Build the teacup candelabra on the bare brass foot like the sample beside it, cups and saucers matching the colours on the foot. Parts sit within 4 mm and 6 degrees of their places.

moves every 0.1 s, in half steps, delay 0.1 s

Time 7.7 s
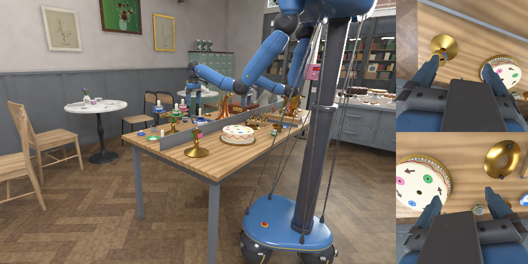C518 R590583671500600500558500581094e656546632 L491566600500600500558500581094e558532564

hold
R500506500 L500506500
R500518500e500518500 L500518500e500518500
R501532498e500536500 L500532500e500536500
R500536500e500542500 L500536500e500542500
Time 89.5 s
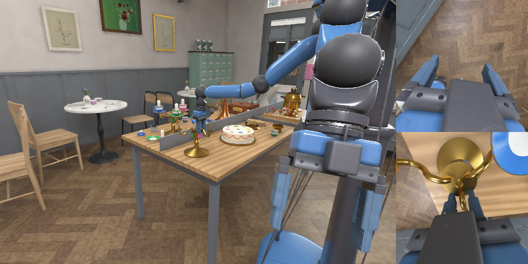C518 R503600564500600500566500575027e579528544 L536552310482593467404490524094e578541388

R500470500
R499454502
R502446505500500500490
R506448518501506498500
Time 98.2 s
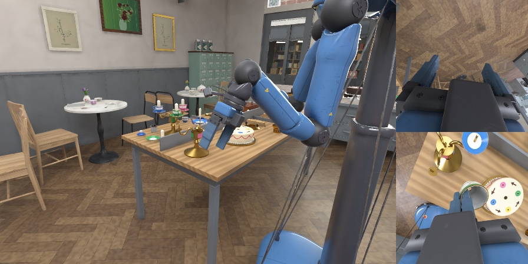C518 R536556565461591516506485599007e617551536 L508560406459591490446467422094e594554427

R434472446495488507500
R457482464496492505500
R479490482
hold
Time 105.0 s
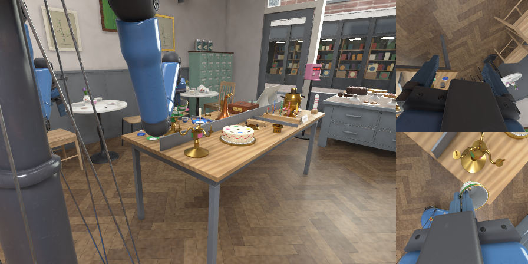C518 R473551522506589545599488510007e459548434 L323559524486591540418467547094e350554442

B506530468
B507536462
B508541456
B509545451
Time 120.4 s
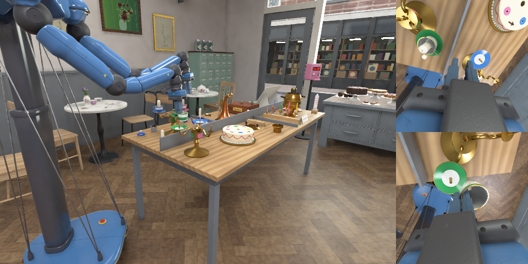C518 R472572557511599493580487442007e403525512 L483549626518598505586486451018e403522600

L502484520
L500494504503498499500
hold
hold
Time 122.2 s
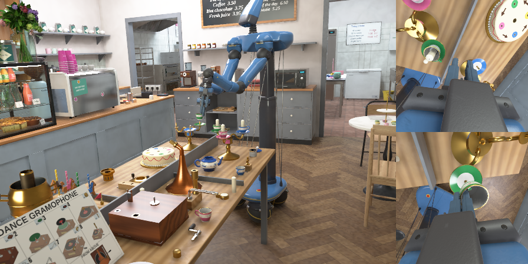C513 R504619885486599502406486532007e552570953 L508590817483598487403486517018e575564870

R500516500
R500512500
R502510501
R502506501
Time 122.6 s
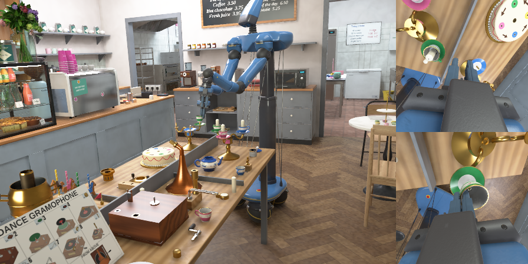C513 R504623885487599502406487532007e552570953 L508590817483598487403486517018e575564870

hold
hold
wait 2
R500512500
R500526500
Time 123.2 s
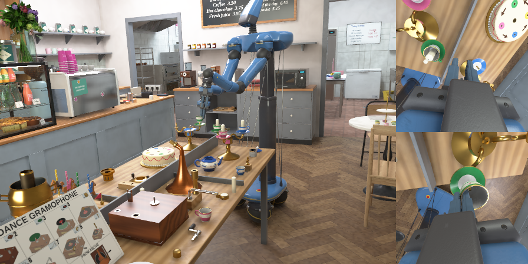C513 R504624885486599502406487532007e552570953 L508590817483598487403486517018e575564870

R500532500
R500528500500502500509
R500516500
hold
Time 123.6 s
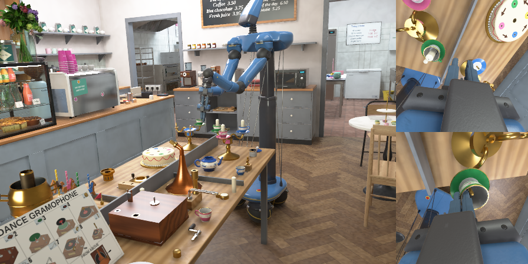C513 R504630885487599502406487533007e552570953 L508590817483598487403486517018e575564870

hold
hold
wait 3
R502484501
R502468501
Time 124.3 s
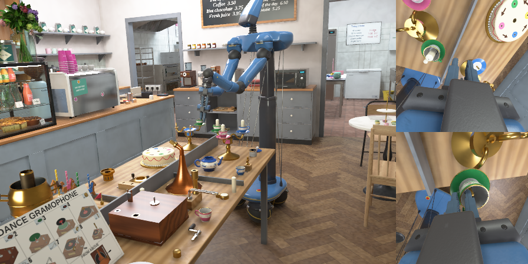C513 R504629885487599502406487533016e552570953 L508590817483598487403486517018e575564870

R500452503
R499444507498500499532
R497446521493504499500
R496456539486512498500
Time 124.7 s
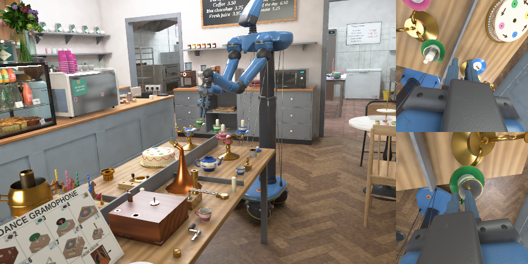C513 R504619886487599500407487533016e552572955 L508590817483598487403486517018e575564870

R489460562477524499500
R480460584472536499500
R473458601469550499500
R466456611469564499500
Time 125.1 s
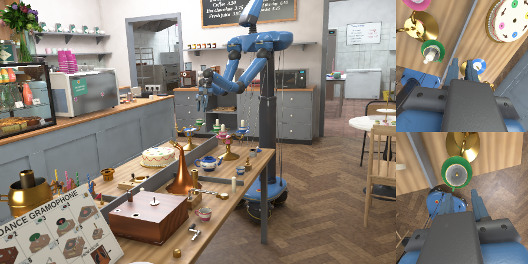C513 R501609900486598485416496554048e554583971 L508590817483598487403486517018e575564870

R462456613472572499500
R459460610472574499500
R457462604475570502500
R458466596479562506500
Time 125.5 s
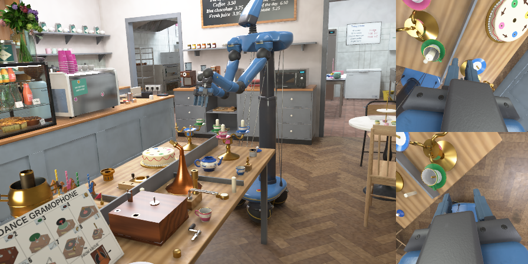C513 R492600925475593473454513588048e557590986 L508590817483598487403486517018e575564870

R468474576485546505500
R479482551490528505500
R489490525496514505500
R496496507
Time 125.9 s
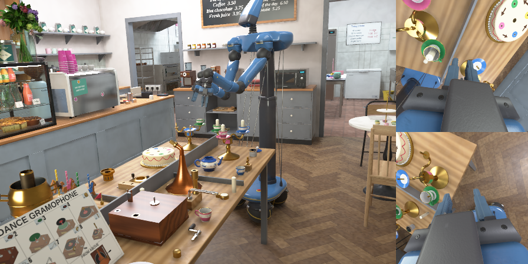C513 R486595939464589473481522596048e559592991 L508590817483598487403486517018e575564870

hold
hold
hold
B497502497
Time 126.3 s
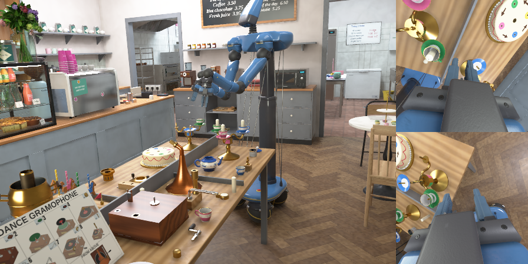C513 R486595939463589473482521596048e559592991 L508590817483598487403486517018e575564870

B492506491
B486510484
B481515477
B476519472
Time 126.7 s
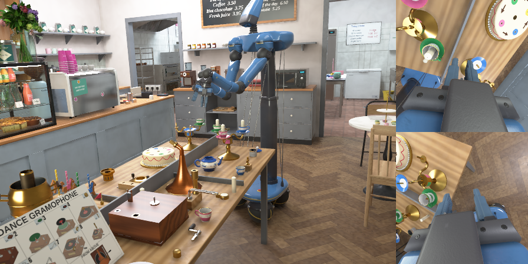C513 R489595943462589475485521597048e566592993 L507591820483598488403486521018e578564871

B471523467
B467526462
B464530457
B462532454
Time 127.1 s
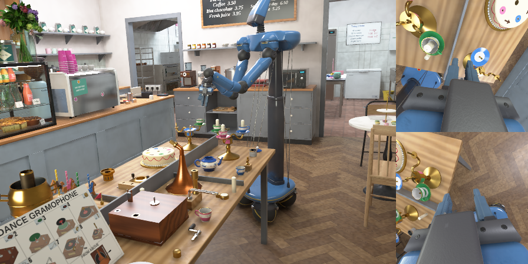C513 R504595954460589479496521598048e587592995 L508590830482598490406486531018e584564872

B460534451
B458535449
B457536448
B457536448
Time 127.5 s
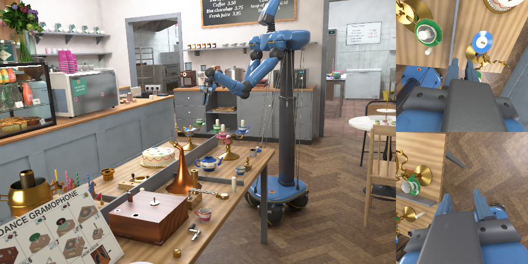C513 R526595966457589485511521597048e614592994 L511590843481598493412486545018e592564873

B457536448
B458535450
B460533452
B463531455
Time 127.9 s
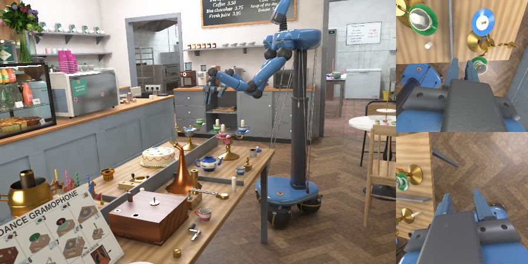C513 R550595975455589492526522594048e641592989 L516590856479598496420486558018e601564873

B466529459
B470525463
B474521468
B478517474
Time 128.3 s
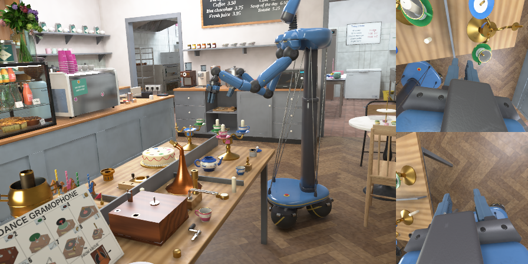C513 R569594979454589498537521590048e660592983 L521590865479598498428486567018e607564872

B482514480
B488509486
B494504493
B498502498
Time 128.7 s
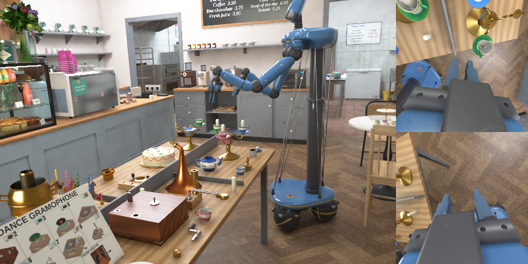C513 R579594980454589500542521588048e668592980 L524590868479598500431486571018e610564871

B499504500
B498507500
B495511499
B493516499
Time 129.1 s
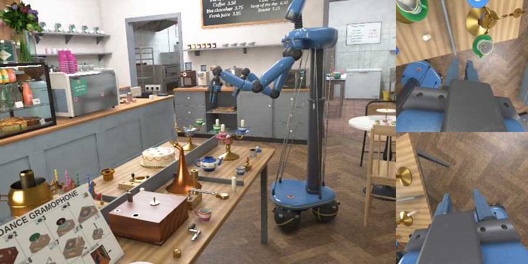C513 R578595979454589500542522588048e668592977 L524591868479598499432486572018e610564869

B492521499
B491524499
B489527499
B488529499
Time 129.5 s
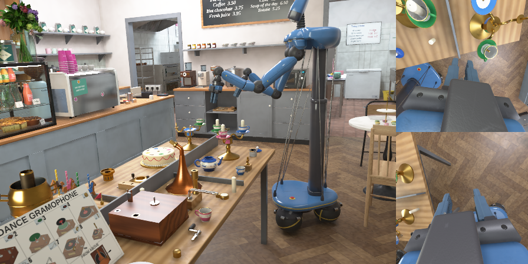C513 R581595969454589500542521588048e670592966 L526590858479598500432486572018e612564858

B488532498
B487536498
B485539498
B484541498
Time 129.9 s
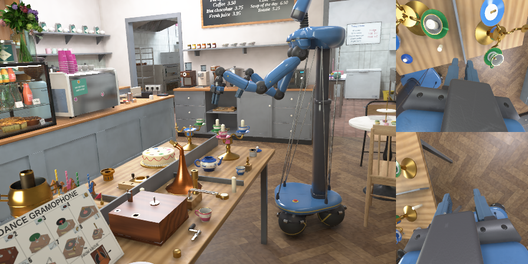C513 R584595954454589500543522588048e674592950 L528590843479598499432486572018e614564842

B483544498
B482546498
B481547498
B481548498
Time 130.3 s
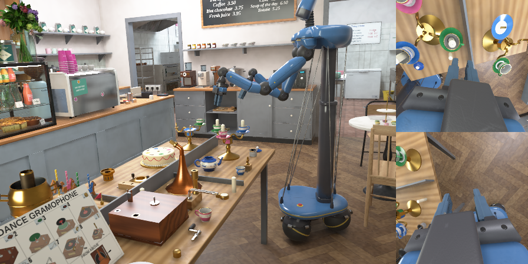C513 R588595934454589501543521588048e678592929 L532590823479598500433486572018e618564822

B481550497
B481551497
B480552498
B480552498
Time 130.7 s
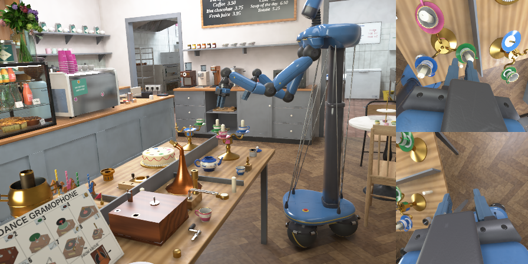C513 R592595912454589501544521587048e682592906 L535590802479598500433486573018e622564799

B480552497
B480551497
B480550498
B481550498
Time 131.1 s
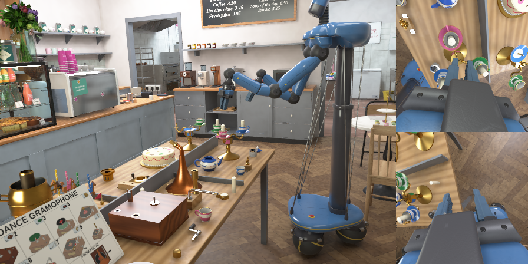C513 R597595888454589502545521587048e687592882 L539590779479598500434486573018e625564776

B481549498
B482547497
B483545498
B483543498
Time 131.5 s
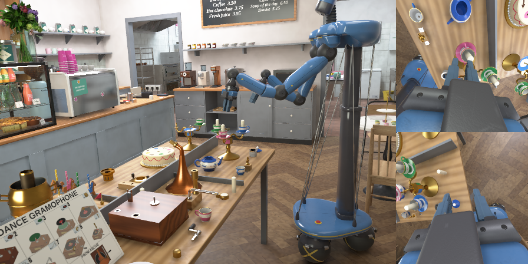C513 R601595867454589502545521587048e690592860 L542590758479598500434486574018e628564754

B484541498
B485538498
B486535498
B487532499
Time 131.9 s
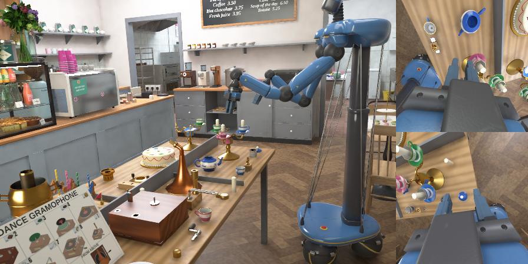C513 R604595849454589502546521586048e694592842 L545590740479598500435486574018e631564737

B489529499
B491526499
B492522499
B493518499
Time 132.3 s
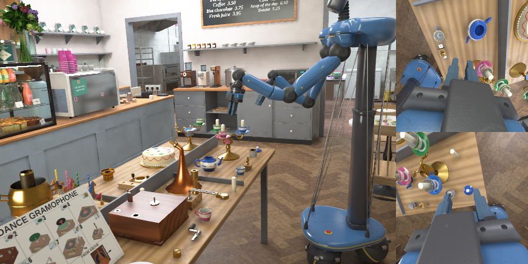C513 R606595836454589503546521586048e695592830 L546590727479598501435486575018e632564725

B494514499
B496511499
B497507500
hold
